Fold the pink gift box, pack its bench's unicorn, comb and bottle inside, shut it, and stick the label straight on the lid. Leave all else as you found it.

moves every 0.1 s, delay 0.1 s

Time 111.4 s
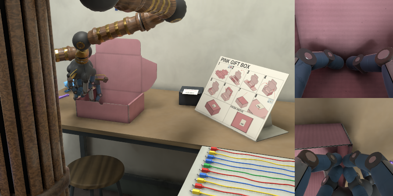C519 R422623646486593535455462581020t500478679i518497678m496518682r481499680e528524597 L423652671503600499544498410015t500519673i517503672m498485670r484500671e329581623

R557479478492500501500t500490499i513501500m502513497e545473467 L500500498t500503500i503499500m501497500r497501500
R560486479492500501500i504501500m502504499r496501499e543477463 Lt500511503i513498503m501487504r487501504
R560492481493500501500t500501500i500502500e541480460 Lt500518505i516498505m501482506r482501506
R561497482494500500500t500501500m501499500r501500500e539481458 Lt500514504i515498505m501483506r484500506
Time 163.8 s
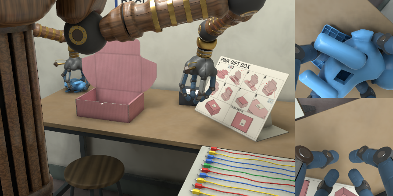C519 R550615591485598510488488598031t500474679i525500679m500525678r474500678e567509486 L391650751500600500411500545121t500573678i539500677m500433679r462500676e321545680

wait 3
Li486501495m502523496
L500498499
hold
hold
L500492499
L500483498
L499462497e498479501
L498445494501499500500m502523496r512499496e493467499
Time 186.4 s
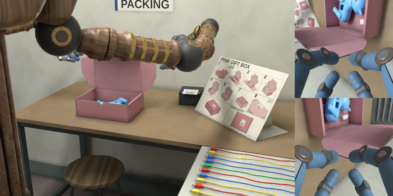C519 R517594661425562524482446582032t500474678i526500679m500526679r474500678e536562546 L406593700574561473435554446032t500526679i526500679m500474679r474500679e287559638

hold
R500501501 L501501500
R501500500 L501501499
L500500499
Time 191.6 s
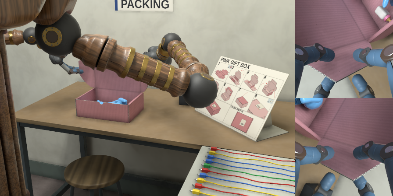C519 R502603656465560572543442569056t500461679i538500678m500537678r461500678e542580504 L414602685571560536492558419055t500538679i538500678m500464679r462500678e265562626

R509484482500508500500t500482500i518500500m500519500r483500500e504492483 L480484493500492500500t500518500i518500500m500481500r482500500
R511482481500512500500t500490500i513500500r488500500 L479483492500489500500
R510484488501511500500r493500500 L484485497501489499500
R509487498503507500500 L491487505502493498500
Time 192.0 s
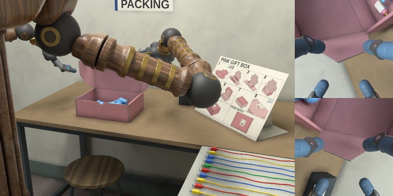C519 R507596649475560576552442563096t500442679i557500679m500557679r443500679e543577496 L406596682566559545503558419095t500558679i557500679m500444679r443500679e260563622

R509490504503504500500 L495489510502496498500
R509490505503503500500 L496489510502496498500m500499500
R509488505504504500500 L495488509503496497500
R509487504504504500500 L495488508504496497500e500503499
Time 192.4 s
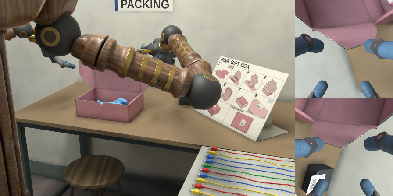C519 R511591651480556580556439557097t500442679i559500679m500558679r442500679e543578495 L404591687565556552511561421098t500559679i558500679m500442679r441500679e259565621

R508488504504503500500 L495488509503496498500e500502500
R509489505504503500500 L496489510503497498500e502504500
R509492508504504499500 L497492512503497498500e504505501
R509494510503503499500 L498494513502497498500
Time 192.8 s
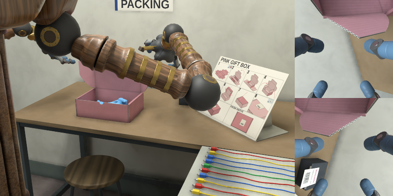C519 R516586654484551584559436550097t500442679i559500679m500558679r442500679e543579495 L402586691564551558517564425098t500559679i558500679m500441679r441500679e259566620

R508497511502502500500 L500497514502498498500
R507499511502502500500e500499511 L501500514502498499500
R505503512 L502503513
R504505512 L503505513
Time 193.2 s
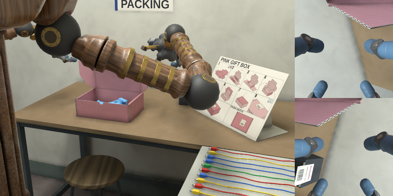C519 R519586659487549586560435546097t500442679i559500679m500558679r442500679e542580498 L402586698562549561520565427098t500559679i558500679m500441679r441500679e261568621

R504506512 L504506512
R504505512 L504506512e507500505
R503503508 L503504508e505499504
R500501503
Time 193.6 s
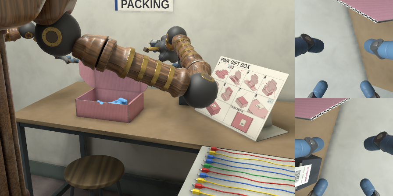C519 R521588665487549586560435546097t500442679i559500679m500558679r442500679e542580503 L404588704563549561520565427098t500559679i558500679m500441679r441500679e264569623

L499499499
hold
hold
hold
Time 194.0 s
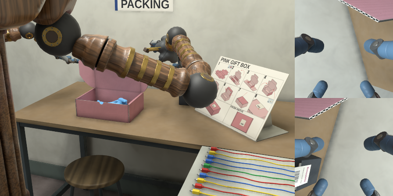C519 R521589665487549586560435546097t500442679i559500679m500558679r442500679e542580504 L404589704562549561520565427098t500559679i558500679m500441679r441500679e264569623

R499499499 L499499499
R499498498 L499498498
L498497498
R499498498
L499499499
hold
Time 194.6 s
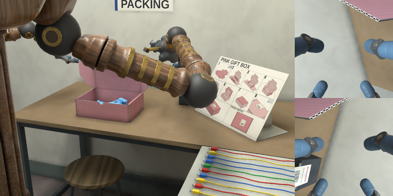C519 R521588665487549586560435546097t500442679i559500679m500558679r442500679e542580503 L404588704562549561520565427098t500559679i558500679m500441679r441500679e264569623

R498500500 L501500498
R493501500 L504501495
R488502499 L507503491
R483502496 L510502486
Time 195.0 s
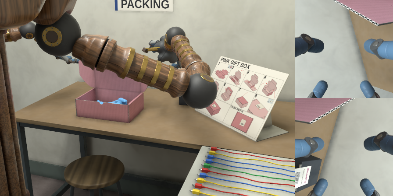C519 R520589665487549586560435546097t500442679i559500679m500558679r442500679e542581504 L405589703562549561520565427098t500559679i558500679m500441679r441500679e265569623

R479501492e497507499 L510501481
R479500489e497507497 L509501478
R479500488e497507496 L508501477
R477502490t500499500e496508499 L510502479
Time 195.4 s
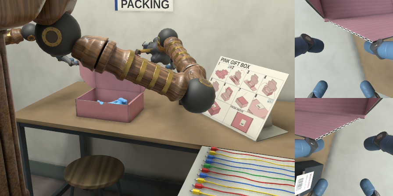C519 R511590662487549586560435546097t500442679i559500679m500558679r442500679e540584502 L410590695562549561520565427098t500559679i558500679m500441679r441500679e267574623

R476502493e496508502 L513502481e511507504
R477501497 L516502483e514506506
R478501498 L515502484500500499500e514509504
R480502491503499500500 L508502481502500497500e507515496
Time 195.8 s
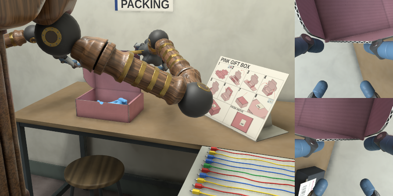C519 R502591659487549586560435546097t500442679i558500678m500558679r442500679e539587502 L416591687563549561520566427097t500558679i558500679m500441679r441500679e271577624

R482503486506499500500i502498501 L503502478504501497500
R485501490 L503501483503500497500
R488500498i501497501 L506500492i501502500
Rt500498500i501496500 L505501498t500502500
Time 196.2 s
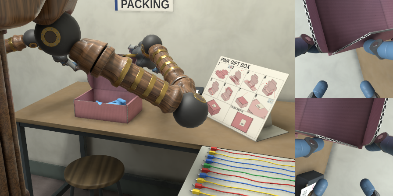C519 R496591655487544589560432543097t500442679i559502679m500558679r442500679e535594498 L418591680564544563522568430097t500558679i558499678m500441679r441500679e272583622

Li501501501
Ri500496500
Lt500502501
hold
Rt500498501i499496500 Lt500503501e505512496
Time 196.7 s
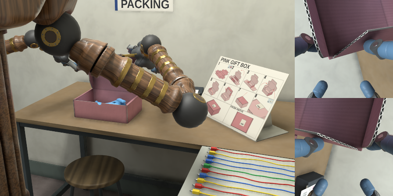C519 R495592656486544589560432543097t500442678i560501679m500558679r442500679e534595499 L419592680564544563522567430097t500558678i560500679m500441679r441500679e274584622

Le509523491
Ri498496500 Le511528488
L500499500501500500500i499500499e512528488
Ri498497500 Le513528488
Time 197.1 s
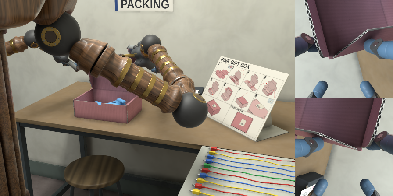C519 R495592655486544589560432543098t500441679i560500679m500558679r442500679e534594499 L419592680564544562522567429098t500559679i560500679m500441679r441500679e276591619

Le514528487
Le515527486
Le516526486
Ri498497500 Le517525486
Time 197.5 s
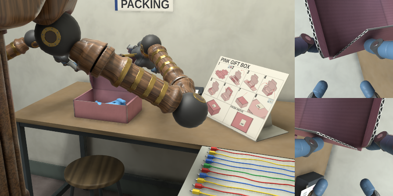C519 R495592655486544589560433543098t500441679i559500679m500558679r442500679e534594499 L420591680565544562521568430098t500559679i559500679m500441679r441500679e282603613

Lt500501500e518525485
Le518524485
Le519522485
L498500500e518521486
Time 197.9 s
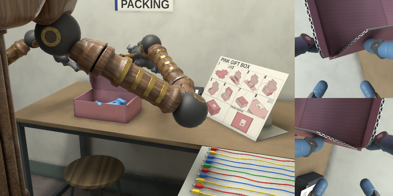C519 R495592655486544589560433543098t500441679i559500679m500558679r442500679e534595499 L420592680565544562521568430098t500559679i559500679m500441679r441500679e289613608

R496502498499500500500t500499500i497497499 L495502497499499501500e512514490
R492504496497499499500 L491503495498499502500
R492505495 L491504494
R494506495501498498500 L494505494502501500500t500500501
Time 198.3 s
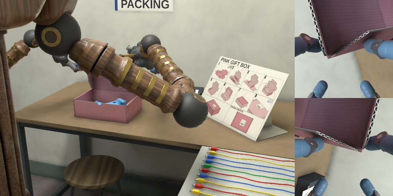C519 R494592655486546588560433545097t500442679i558500678m500558679r442500679e535594499 L418592679563546562521567429098t500559679i559500678m500441679r441500679e293618603

R495508495504494499500t500498500 L497506494504506498500
R496509495505489500500 L497507494504511497500i498501501
R496511494505486500500i498494501 L497510494504513496500t500501500i498502501
R495513492505485500500t500497500i498493501e513476484 L497511492504514495500e475499484
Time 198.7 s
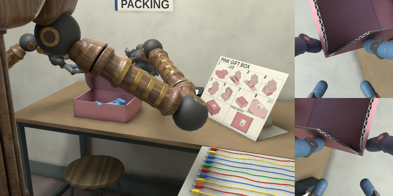C519 R492594652478541588555431546097t500442679i559503678m500558679r442500679e535594494 L417595676570542558516570430098t500558680i560498679m500441679r441500679e289621597

R495513491505485501500t500497501i497492501e513476487 L497511491503515495500t500501499i497504500
R496513493504486501500i496491500e506488494 L498511492503515496500i496504500
R497512496503486500500e495509502 L499511494502515497500
R496512497503485499500i493492499e486525508 L499511494502515497500
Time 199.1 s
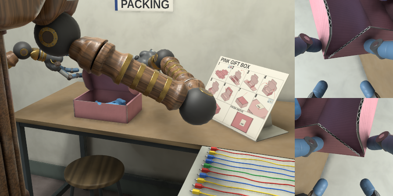C519 R490599648458533585546428551098t500440679i562502680m500559679r442500679e538587487 L416599672583533544507573432098t500559679i561499679m500441679r441500679e278620591

R494513496504484499500e480534512 L499513494503516498500i495504499e480480510
R492516494504483498500i491493499e480532516 L499515492504518499500e486483510
R491518493505481496500t500501500i490494499e486522519 L499516491506519500500i494503499
R492517491503479491500i490496499e501500522 L499515490508520505500i495502499
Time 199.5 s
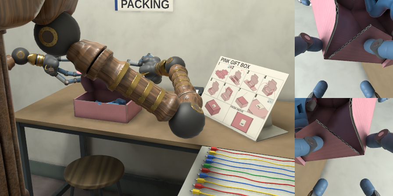C519 R487604645439528574533425557099t500439679i563497679m500559679r442500679e530600491 L417604668593529523493576435098t500559678i560501679m500441679r441500679e269612594

R493515490500479485500i489498498e515480525 L499513488508521512500t500500501
R496509493499486487500 L495491489506516517500i496500499e503465537
R499504497499494494500t500501499i490500498 L492465492502508520500i497499500e509466538
L499461489500504524500i501498500e521464544
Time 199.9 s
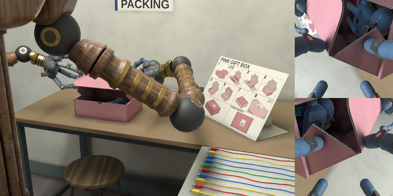C519 R484610641426537555505421560098t500440679i559496679m500559679r442500679e533597499 L416608663591541501465578449098t500559679i556503678m500441679r441500679e267601605

Rt500501500i493500499 L510472484499503528500i503498501e538462551
Ri494500499 L518480482499502529500e550458553
Ri495500499 L522486483500502529500e554446553
Ri495500499 L524489483500503529500
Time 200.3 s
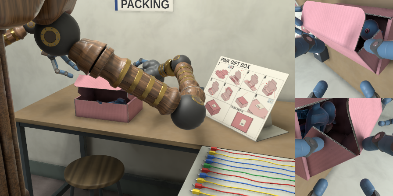C519 R484610641425539554503421561097t500441679i556499679m500559679r442500679e533596499 L418596656568573496435558450098t500559679i557501679m500441679r441500679e280585625

Ri496500499 L526493483500503528500
R500499499 L529499483500502527500
Ri497500499 L532505484500502527500
L535509483499502525500e583458512
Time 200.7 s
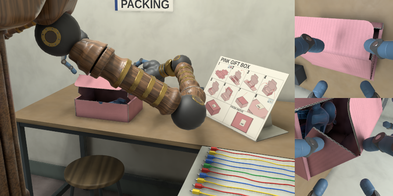C519 R484610641425539554503421561097t500442679i556500678m500559679r442500679e533596499 L428595650532594493416525452098t500559679i558500679m500441679r441500679e307559643

Ri498499500 L541514482500502521500e580454504
Ri498499500 L543517482500502516500e575453496
Ri499499500e499500502 L526510488501501509500e547470495
L507503496e515489498
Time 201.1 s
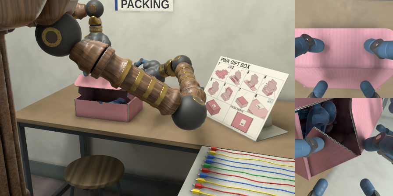C519 R484610641425539554503421561097t500442679i557500679m500559679r442500679e533596499 L445601643499600490411495455098t500559679i558500679m500441679r441500679e342539646

Ri499499500 L496501500500500499500e500502500
hold
Ri500499500
hold
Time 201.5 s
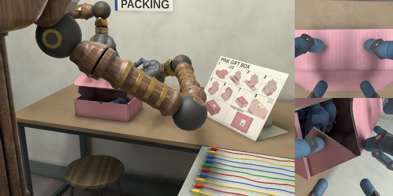C519 R484610641425539554503421561097t500442679i557500679m500559679r442500679e534597499 L447601642497600491411493455098t500559679i558500679m500441679r441500679e345536646

R500500499i501499500 L500500498
R499500499 L500500499
hold
Ri500499500
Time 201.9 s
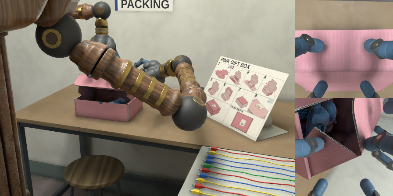C519 R484611641425539554503421561097t500442679i558500679m500559679r442500679e534597499 L448602642497600491411493455098t500559679i558500679m500441679r441500679e345536646

hold
hold
L499505501
Ri501499501 L500511503
L500513503501499499500
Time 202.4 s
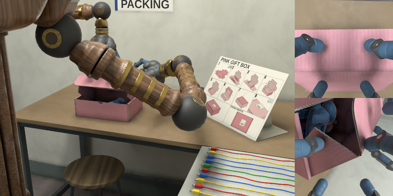C519 R484611641425539554503421561097t500442679i558500679m500559679r442500679e534597499 L448603642497600491411493455098t500559679i558500679m500441679r441500679e345537646

R502499501500500499500t500503500m500497500r502500500 L500511503
R520496509498499498500t500505500i499500500m500495500r505500500 L499506502
R538494520496498497500t500505500 L499502500
R539499535492496495500t500505500m500495500r505500500e515462554
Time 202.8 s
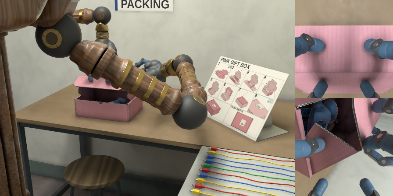C519 R488610643426540553502421562092t500444679i560500680m500556679r443500679e535595501 L448607644498600492411494454098t500559679i558501679m500441679r442500679e345540646

R529506546489495492500t500503499i495500498m500496499e512453570
R521507548488495491500t500502500i497500499m500499500r501500500e503455575 Li501499500
R518507545489495491500i495500500m500499500r502500500e493460574
R515506540490496492500e485465570
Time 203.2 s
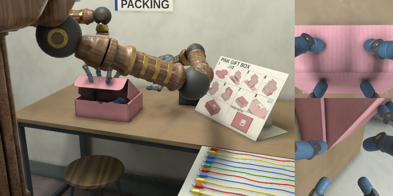C519 R502613660426554541490432572083t500449679i556500678m500552678r448500679e539578528 L448608644498600492411494454098t500559679i559501679m500441679r441500679e345540646

R510505533492497493500i496500500e481472561 Li500498500
R507505528493498494500t500505499i494500499m500494499r506500499e477478555
R506506527493498495500t500500499i498500500m500499500r500500501e470479556 Li499498499
R498507528494498495500t500499500r499500500e465480557 Li499499499
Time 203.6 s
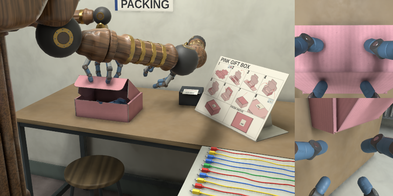C519 R508616675429565528479443579080t500450679i552500678m500551678r450500678e531565553 L448608644498600492411494454099t500559679i559500679m500441679r441500679e345540646

R477510530496498495500e463489550 Li500501500
R458514531497499496500e463498541
R448515527e469505532
R446514523e474509523
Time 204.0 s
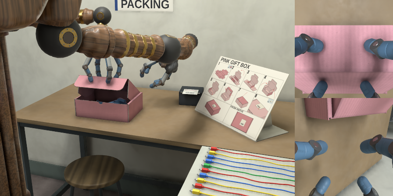C519 R500621688432570521474450582081t500449679i551500679m500550678r449500679e517560573 L448608644498600492411494454099t500559679i559500679m500441679r441500679e345540646

R446513522e474508521
R445514522e470507523
R444513522e466507525
R445514521e464508524
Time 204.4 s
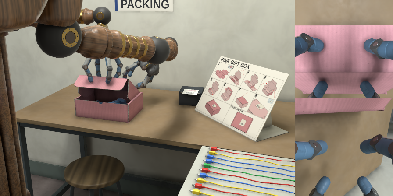C519 R477628699432571521474450583081t500449679i551500679m500550678r449500679e507563581 L448608644498600492411494454099t500559679i559500679m500441679r441500679e345540646

R446518517e465510521
R451522509e473513513
R462522494e493517499
R476517484e508516489 L499500499502500500500
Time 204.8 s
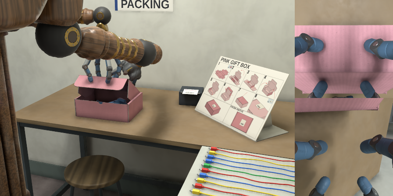C519 R454636706433571521473450583081t500449679i551500679m500550678r449500679e495568588 L448608644498600492411494454099t500559679i559500679m500441679r441500679e345540646

R490508487 L500503499506500499500i499500500
L500505500508500497500
L500506502509500497500i498499500
L500507503509500497500i498498500e499499500
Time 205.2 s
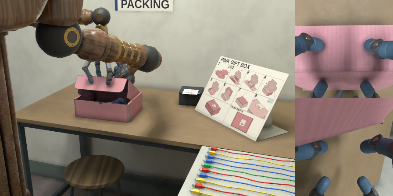C519 R448641702433571521474450582080t500450679i551500679m500550678r449500679e499572584 L448609644500600499411499454099t500559679i560501679m500441679r441500679e344539646

Re494501504 L501509503508500497500e498499500
L500510504507500498500t500499499
L500512503506500498500
L500513502507500497500
